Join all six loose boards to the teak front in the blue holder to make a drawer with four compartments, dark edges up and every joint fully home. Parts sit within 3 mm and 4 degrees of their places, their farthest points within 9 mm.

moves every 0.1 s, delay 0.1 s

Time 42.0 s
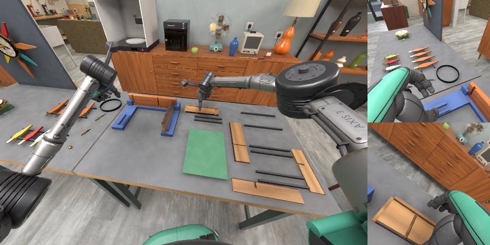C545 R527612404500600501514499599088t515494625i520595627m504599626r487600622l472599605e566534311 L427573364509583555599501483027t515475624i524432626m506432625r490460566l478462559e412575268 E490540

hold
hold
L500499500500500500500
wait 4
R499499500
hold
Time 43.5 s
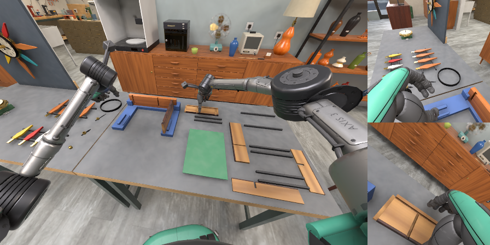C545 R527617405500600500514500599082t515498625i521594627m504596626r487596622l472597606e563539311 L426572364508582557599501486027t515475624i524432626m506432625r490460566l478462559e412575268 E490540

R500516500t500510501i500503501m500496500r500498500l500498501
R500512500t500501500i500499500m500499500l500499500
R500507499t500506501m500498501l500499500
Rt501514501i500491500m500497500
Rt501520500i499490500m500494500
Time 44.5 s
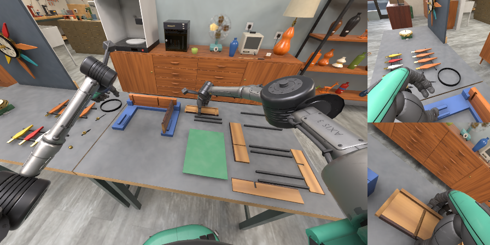C545 R527623405500600500514500599065t515509625i521589626m504589625r488590622l472590609e562542311 L426572364508582557599500486027t515475624i524432626m506432625r490460566l478462559e412575269 E490540

Rt501532494i500481498m500489498r500495500l500496500
Rm500489499
hold
R500501500 Lt500501500m500499500
R500496500 L500500499t500506500i500494499m500493500
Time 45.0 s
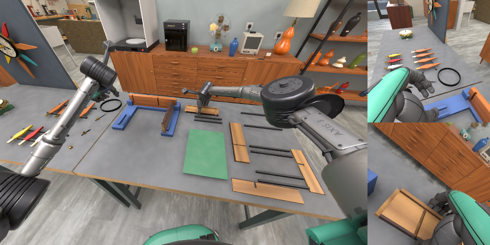C545 R527623405500600500514500599064t515509625i521588626m504588625r487588622l472586609e562542311 L426572364508582557599501486027t515475624i524432626m506432625r490460566l478462559e412575269 E490540

R500489500 L500500498501499499500
R499478500 L499499497502499499500i500495500
R497468499500501501500 L499498495502499499500
R490460497498503504500 L498498494503499498500
R481457494495506508500 L498498494503499498500
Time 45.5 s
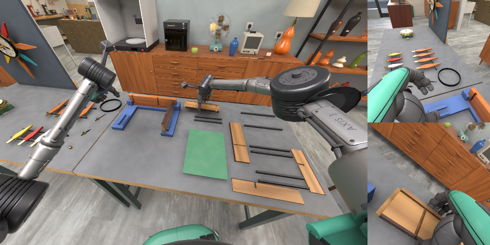C545 R526612405499600500516500599064t515509625i521588626m504588625r487588622l472586609e564537311 L426572363508580559599499487039t515480624i524426625m506425625r490460566l478462559e411576267 E490540

R475457492494508510500 L498499494503499498500
R471458490493508512500 L499499493503499498500
R470459490493508512500 L499498493503499498500
R470460490493509512500 L498498492504499498500
R469464490492510513500 L498498491504498498500
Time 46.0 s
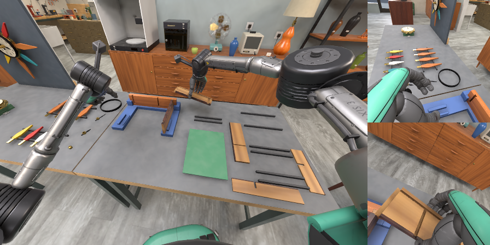C545 R509588399476596489530518594064t515509625i521588626m504588625r487588622l472586609e562526311 L425571359511576564599496489039t515480624i524426626m506425625r490460566l478462559e409579263 E490540

R467470489492510513500 L498498491504498497500
R467477490492509513500 L498498491504498497500
R467485489492509514500 L498498491504499497500
R467491489492510514500 L498498491504499498500
R468492489492510513500 L498498491505498498500
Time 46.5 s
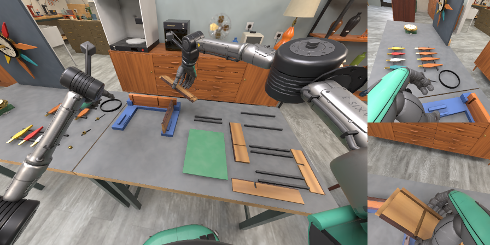C545 R490577393450585482539540583064t515509625i521588626m504588625r487588622l472586609e555524311 L424570354512570570599492491039t515480624i524426626m506425625r490460566l478462559e407582258 E490540

R467492489492510513500t500532494 L498498492505498497500
R467492489493510513500e489498500 L498499492504498497500
R467493488493510513500 L499499494504498497500
R467492488492510514500 L499501495504499498500e496502493
R467492488492510514500 L500502498503499498500
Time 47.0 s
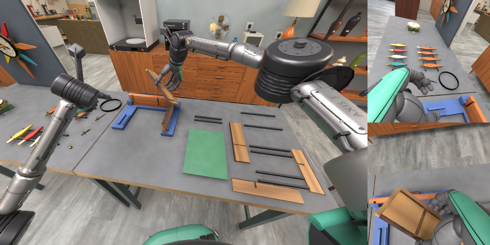C545 R471572387428567483541561568064t515509625i521588626m504588625r487588622l472586609e550525311 L423569351513563576599487493039t515480624i524426626m506425625r490460566l478462559e406584253 E490540

R467493489493510513500 L500505501503499498500
R466496488493509513500 L501506505
R466499488492509514500 L501506507501499499500
R467506488492510514500 L501506507
R467516487492510513500 L502506507
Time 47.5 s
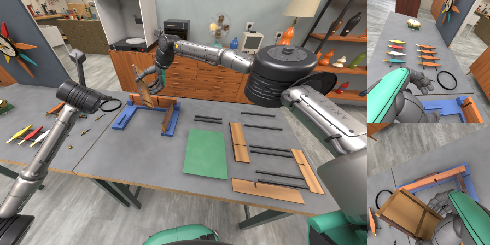C545 R452570381411544490534579550064t514509625i521588626m504588625r487589622l472586609e546528311 L423572354513561578599485495039t515480624i524426626m506425625r490460566l478462559e407585253 E490540

R467523487492510513500 L502505507
R466527488493510513500 L501504506
R468526489493509512500 L501503505
R472524490494508511500 L501503504
R478519491495507509500 L501503504
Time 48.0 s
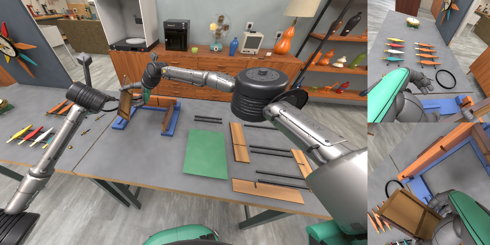C545 R434582375402522501521592534064t514509625i521588626m504588625r487589622l472586609e540539310 L424574357513561578599485495039t515480624i524426626m506425625r490460566l478462559e409586254 E490540

R484514493496505507500 L501502503
R490508496498503504500 L501501502
hold
L500500500
R501499500500500500500
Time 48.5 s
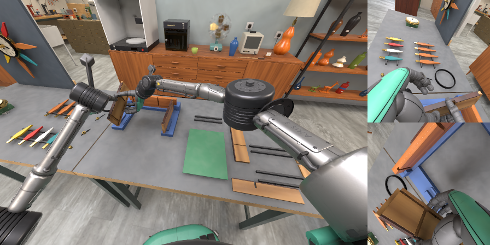C545 R429586373401516506517594529064t514509625i521588626m504588625r487589622l472586609e537542309 L424575358513560579599485495039t515480624i524426626m506425625r490460566l478462559e409586254 E490540

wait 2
L503506507501502501500t500497500i500504500m500502500
L505513515501503501500t500495500i500505500m500504500
L506514518i500505500
R500500500 L504512516t500496500i500503500m500504500
L503510513m500501500l501499500
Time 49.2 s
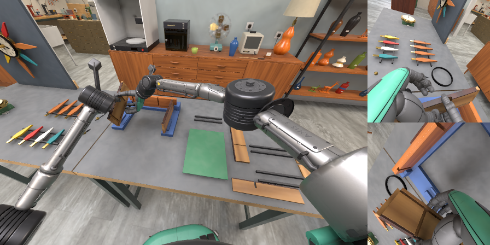C545 R429586373401516506517594529064t514509625i521588626m504588625r487589622l472586609e537542309 L426580364515560579599486492031t515476624i524431626m506429625r490460566l478462559e412586256 E490540

L503507510t501491498i499506499m500504499r500500498l501499499e502498504
L501503505t501500500i500501500m500500501r501500500l500500501
Lt501494499i500503499m500503500r500500499l500500499
Lt499504501i501497500m500500501r500500502l500500501
Rt504531495i499481499m500489498r501495500 L501501500501500500500t499503501
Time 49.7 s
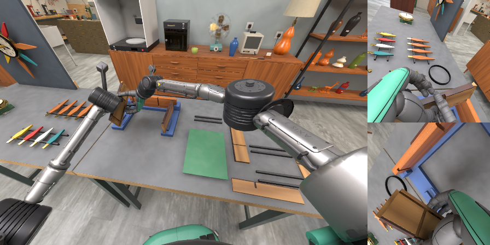C545 R430587373401516506517594530064t513509625i521588626m504589625r488590622l472586609e537542309 L427583368515560578599486492022t516470624i524435625m506432625r490460565l479461559e412586258 E490540

Ll500500502
hold
Lt500497500i500502500m500503500
Rt505531495r500495500 Lt500494500i500504500m500505500l501500500
Lm500505500
Lt500495500i500504500m500505500
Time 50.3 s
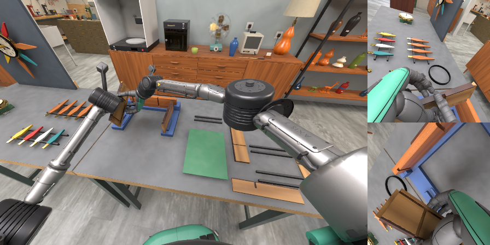C545 R429587373401516506517594530064t513510625i521588626m505589625r488590622l472586609e537542309 L427583368515560579599486492020t515470625i524435625m506435625r490460566l479461560e412586258 E490540

Lt500495500i500504500m500505500
Rt506531495 Lt500495500i500504500m500505500
Lt500495500i500504500m500505500
Lt500500499i500504501m500506500
Lt500501499i500504500m500501499
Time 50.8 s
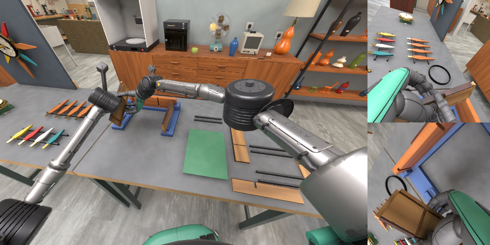C545 R429587373401516506517594530064t514510625i521588626m505589625r488590621l472586609e537542309 L427583368515560579599486492009t515465625i524440625m506441626r490460566l479461560e412586258 E490540

Lm500500499
Lt501485496i499505498m500507497r500500499l500500499
Lt503472490i497510496m499513494r500500497l500500497
Rt507531495r499495500 Lt504465484i496515493m499518491
Lr500500497l501500497
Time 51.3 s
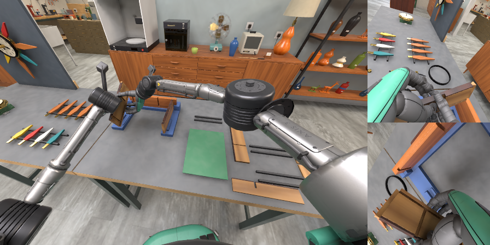C545 R429587373401516506517594530064t514510625i521588626m504589625r488590621l472586609e537542309 L427583368515560579599486492006t515464624i524442625m507443625r490460564l479461558e412586258 E490540

Lr500500497l501500498
Ll500500498
Lr500500497l500500498
Ll502501504
Ll502500505
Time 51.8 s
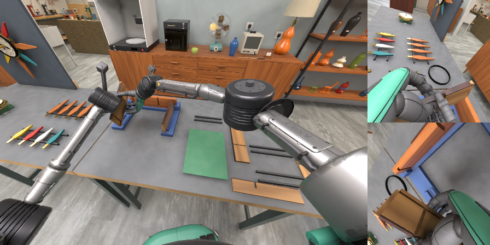C545 R429587373401516506517594530064t516510625i521588626m504589625r487589621l472586609e537542309 L427583368515560579599486492006t516464624i522443625m509444625r490460560l480461555e412586258 E490540

Ll502499506
Ll502499506
Ll501500506
hold
hold
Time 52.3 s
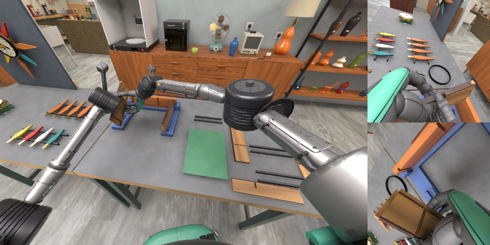C545 R429587373401516506517594530064t514510625i522588626m505589625r487590621l472586609e537542309 L427583368515560578599486492006t516464624i522443625m509443625r491460560l481462561e412586258 E490540

L500500500501500500500
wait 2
Rt504516499i499490500m500494500r500497500
Rt500501500i500500501m500499500r500500501
Rt500499500i500501500m500501500r500501500l500501500
Rt500499500i500501500m500501500r500502500l500502500
Rt501498500i500501500m500501500r500502500l501501500 Ll500503496
